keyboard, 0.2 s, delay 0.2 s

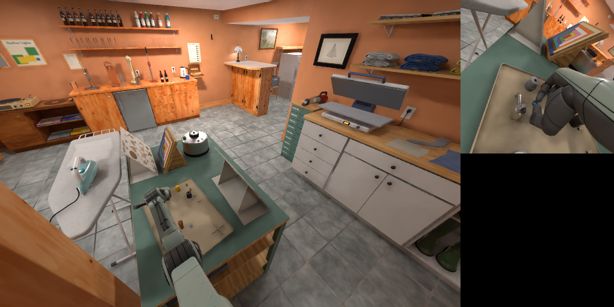R -398 806 590, -1 100 5, -26 -5 96, 0, tips 22 43 129, 25 70 131, 8 54 79, -13 51 70. Base. Head 57 36. Camera 830, 0 59 81, 100 0 0

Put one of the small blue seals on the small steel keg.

> a5 r41 w7 q2
